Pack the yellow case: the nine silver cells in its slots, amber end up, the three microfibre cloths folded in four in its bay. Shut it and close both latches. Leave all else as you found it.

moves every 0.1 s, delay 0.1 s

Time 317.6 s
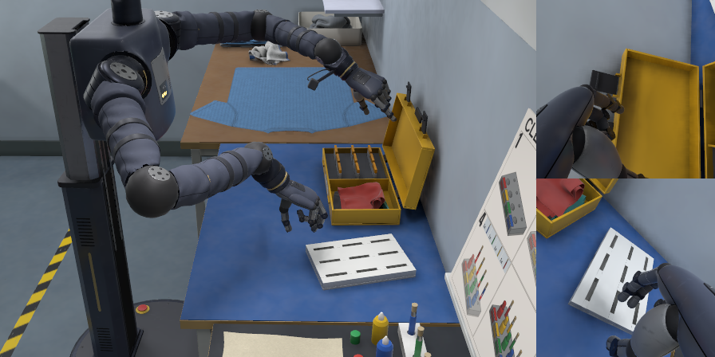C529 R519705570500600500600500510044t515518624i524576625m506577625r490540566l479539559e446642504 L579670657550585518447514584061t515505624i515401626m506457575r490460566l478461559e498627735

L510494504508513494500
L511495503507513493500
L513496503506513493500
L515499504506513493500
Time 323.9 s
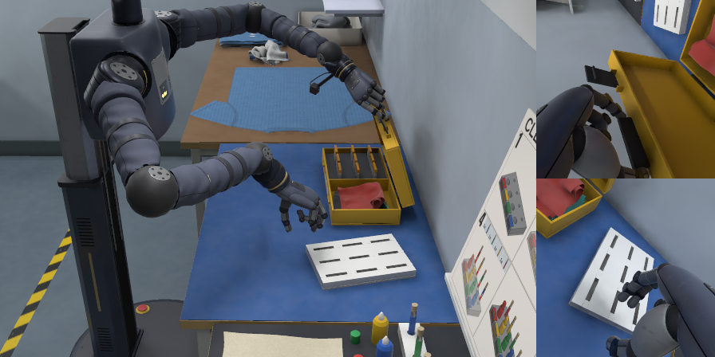C529 R519705570500600500600500510044t515518624i524576625m506577625r490540566l479539559e446642504 L579671660579562497503500600044t515494624i514415625m506455563r490458556l478458551e492625743

L483504499
L483505499
L483506499
L483506499
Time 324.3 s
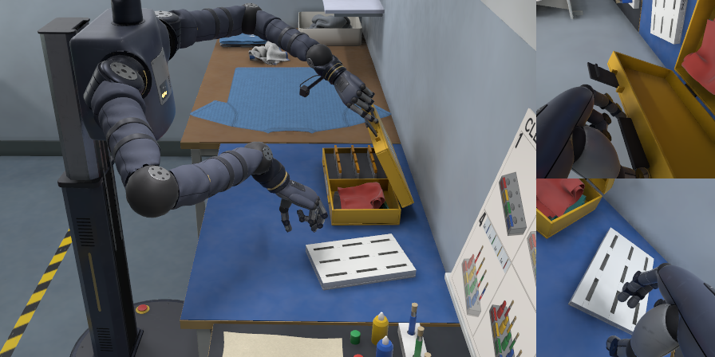C529 R519705570500600500600500510044t515518624i524576625m506577625r490540566l479539559e446642504 L572673660579562497503500600044t515494624i514415625m506455563r490458556l478458551e488627747

L485506499
L487506499
L489505499t500478498r500499500
L492504499
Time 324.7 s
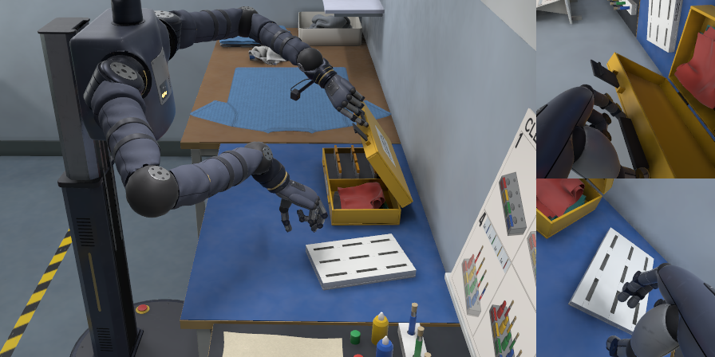C529 R519705570500600500600500510044t515518624i524576625m506577625r490540566l479539559e446642504 L566675660579562497503500600044t515494624i514415625m506455563r490457556l478458551e486630749

L495503499
hold
hold
hold
L498501500501500500500
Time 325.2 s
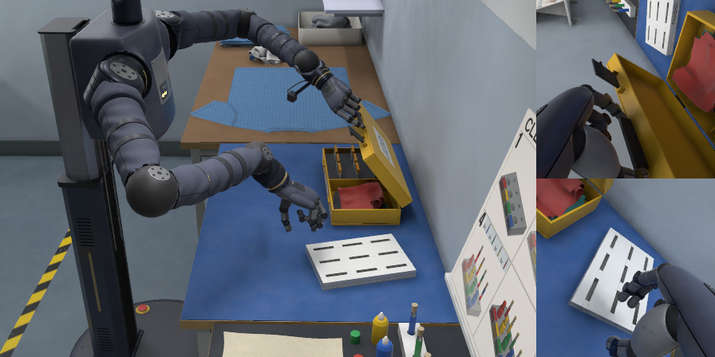C529 R519705570500600500600500510044t515518624i524576625m506577625r490540566l479539559e446642504 L565676660579562497503500600044t515494624i514415625m506455563r490457556l478458551e485631750

L495503500
L492505500500499500500
L490506500
L488508500
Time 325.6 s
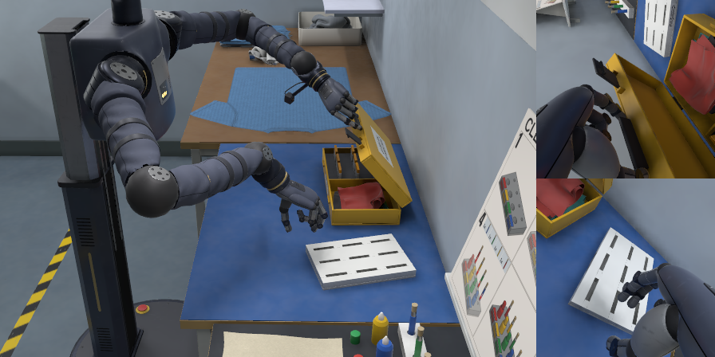C529 R519705570500600500600500510044t515518624i524576625m506577625r490540566l479539559e446642504 L562678660579562498502500600044t514494624i514415625m506455563r490457556l478458551e483633751

L487509500
L487510500
L487511500
L487511500
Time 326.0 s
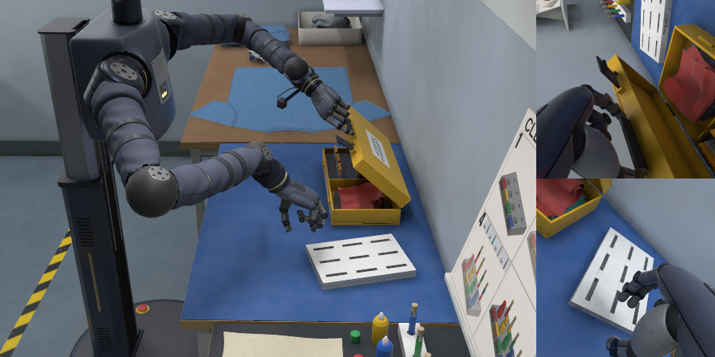C529 R519705570500600500600500510044t515518624i524576625m506577625r490540566l479539559e446642504 L556682661579562498502500600044t514494624i514415625m506455563r490457556l478458551e480637753

L488511500
L489512500
L489512500
L490512500
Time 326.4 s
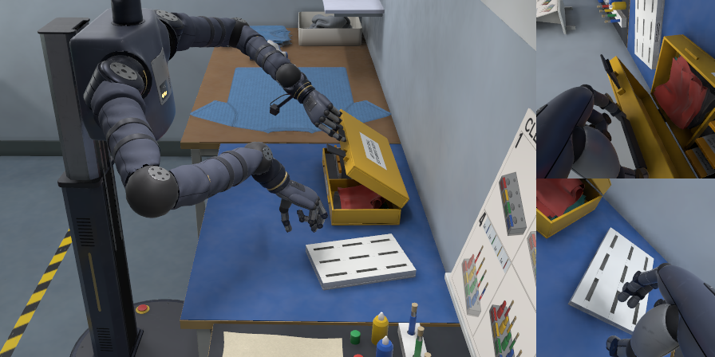C529 R519705570500600500600500510044t515518624i524576625m506577625r490540566l479539559e446642504 L551688661579562498502500600044t514494624i514415625m506455563r490457556l478458551e478641754

L490513500501500500500
L490514500
L491514500
L492514500
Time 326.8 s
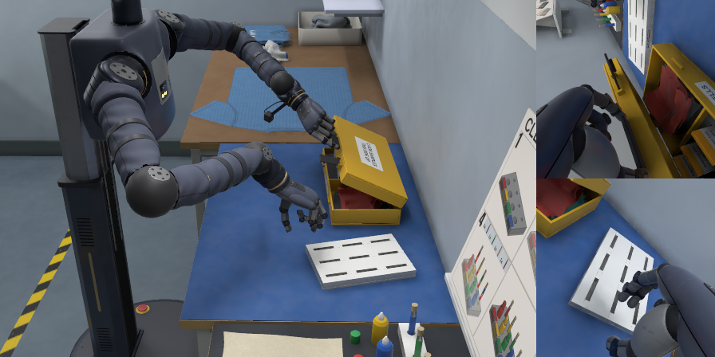C529 R519705570500600500600500510044t515518624i524576625m506577625r490540566l479539559e446642504 L547693661579561498502500600044t515494624i514415625m506455563r490457556l478458551e475645754

L492514500
L493515500
L493515500
L494515500
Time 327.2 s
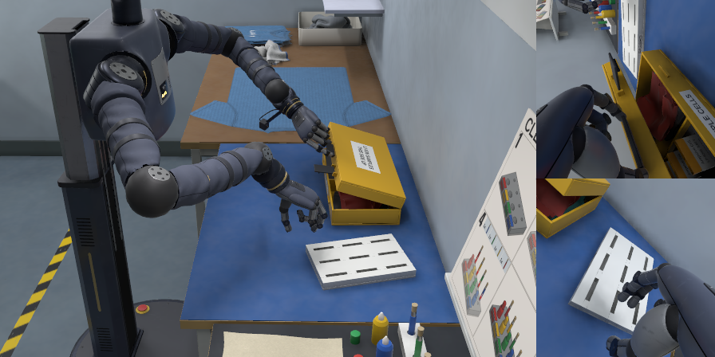C529 R519705570500600500600500510044t515518624i524576625m506577625r490540566l479539559e446642504 L544700661579561498502500600044t515494624i514415625m506455563r490457556l478458551e473649754

L495515500
L495514500
L496512500
L497510500
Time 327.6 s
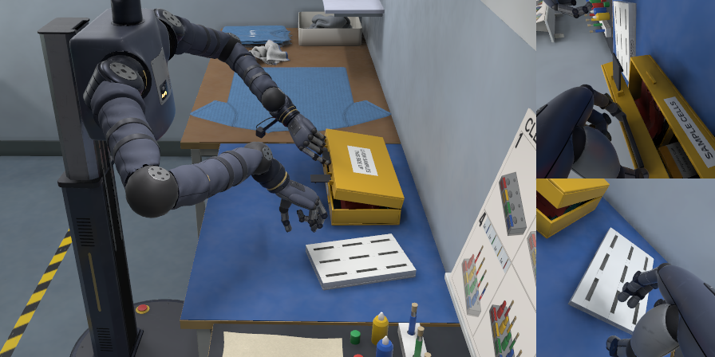C529 R519705570500600500600500510044t515518624i524576625m506577625r490540566l479539559e446642504 L541706661579561498502500600044t515494624i514415625m506455563r490457556l478458551e471653754

L498507500
hold
L500501500
hold
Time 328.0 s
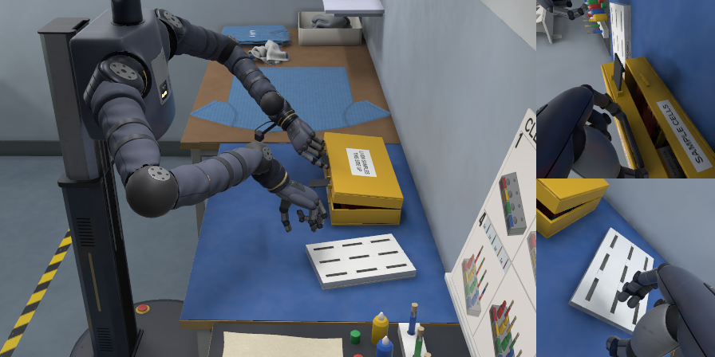C529 R519705570500600500600500510044t515518624i524576625m506577625r490540566l479539559e446642504 L541708661579561498502500600044t515494624i515415625m506455563r490457556l478458551e470654754

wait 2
L500502500
L500504500
L500505500
L500504500
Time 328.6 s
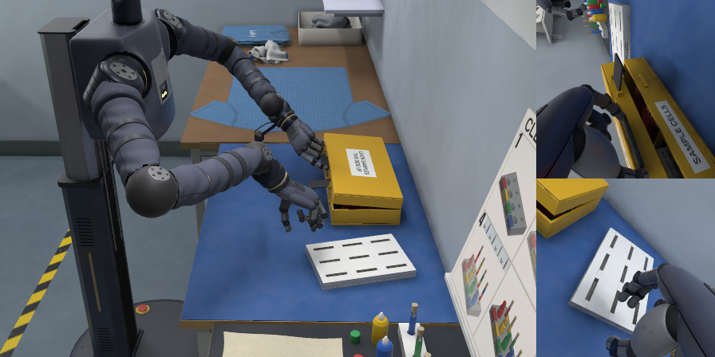C529 R519705570500600500600500510044t515518624i524576625m506577625r490540566l479539559e446642504 L541709661579561498502499600044t515494624i515415625m506455563r490457556l478458551e470655754

L500504500t499478498i503521498
L500505500499500500500
L500505500
L500505500
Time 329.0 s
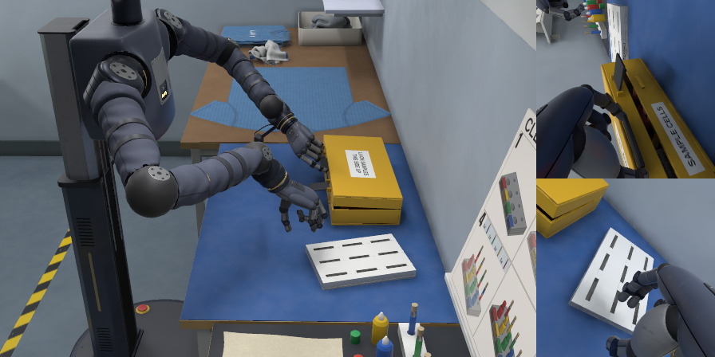C529 R519705570500600500600500510044t515518624i524576625m506577625r490540566l479539559e446642504 L540711661579561498502500600044t515494624i516415625m506455563r490457556l478458551e469656753

L500504500
L500503500
L500503500
L500503500
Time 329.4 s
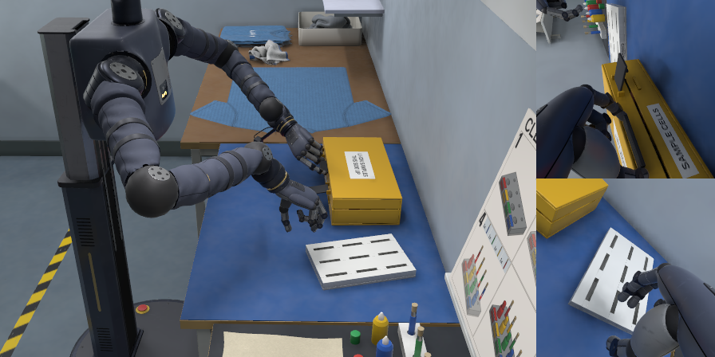C529 R519705570500600500600500510044t515518624i524576625m506577625r490540566l479539559e446642504 L540712661579561498502501600044t515494624i516415625m506455563r490457556l478458551e468657753

hold
L501502500
L501502500
L500502500
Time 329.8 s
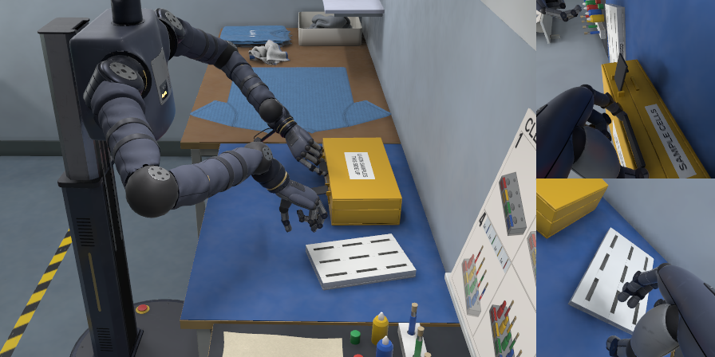C529 R519705570500600500600500510044t515518624i524576625m506577625r490540566l479539559e446642504 L540713661579561498502501600044t515494624i516415625m506455563r490457556l478458551e468658753

hold
Lt501477498i501521498
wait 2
Rt500499500i500502500
Rt500493501i500509502m500505501r500500503l500500501
Rt500482501i499517501m499514501r499502527l501498514
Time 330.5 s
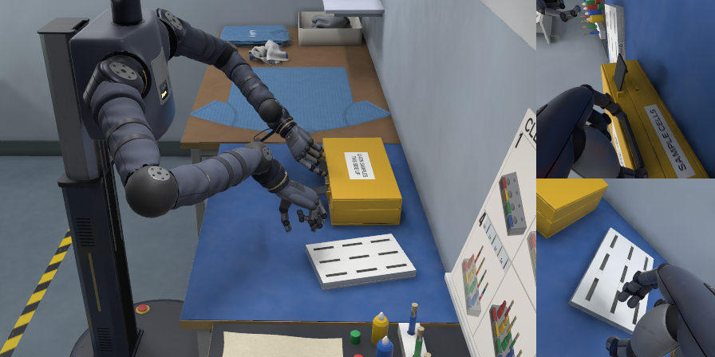C529 R519705570500600500600500510047t515516625i524579626m506577626r490540566l479539560e446642504 L540713661579561498502501600044t514494624i515415625m506455563r490457556l478458551e468658753

Rt501475500i498525499m498523501r497527551l499510538
Rt501477498i497518498m498523500r496559550l493541547
Ri498512497m498517498r498559529l491562530
Rr500542506l494552507
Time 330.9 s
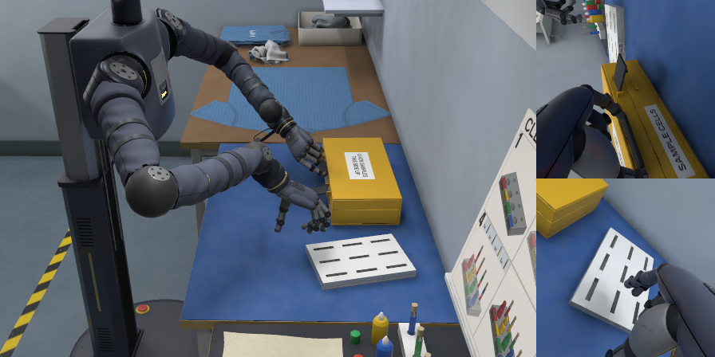C529 R519705570500600500600500510096t515489623i521603625m504605626r487595623l472586609e446642504 L540713661579561498502501600044t514494624i515415625m506455563r490457556l478458551e468658753

Rm500503499r501515498
Rr500508498l501511495
Rl500506497
hold
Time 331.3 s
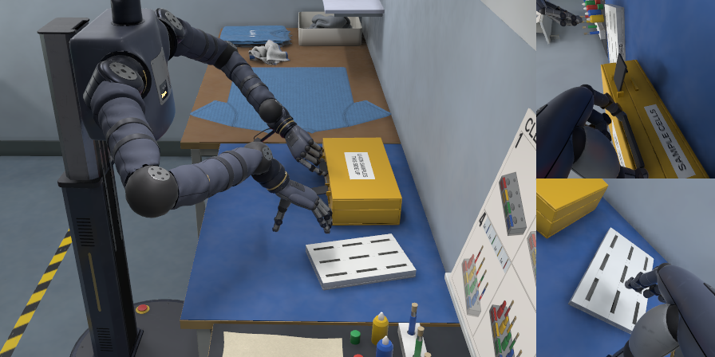C529 R519705570500600500600500510096t516488623i521602625m504606625r487606621l472603603e446642504 L540713661579561498502501600044t514494624i515415625m506455563r490457556l478458551e468658753

R502500505501499499500l500502499
R504499513501498497500
R505498522502497494500 Lt502478498
R507497529502496492500
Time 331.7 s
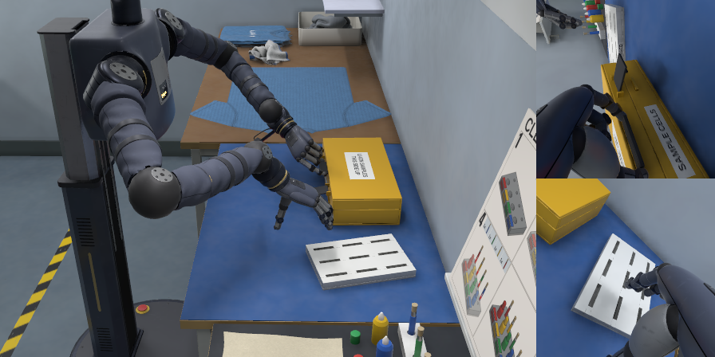C529 R521704575505600501599495513096t516488623i521602625m504606625r487607621l472604602e448644506 L540713661579561498502501600044t514494624i515415625m506455563r490457556l478458551e468658753

R509496536503494490500
R511496542504493489500
R511496545504493488500e518519519
R511496545504493488500e518519521
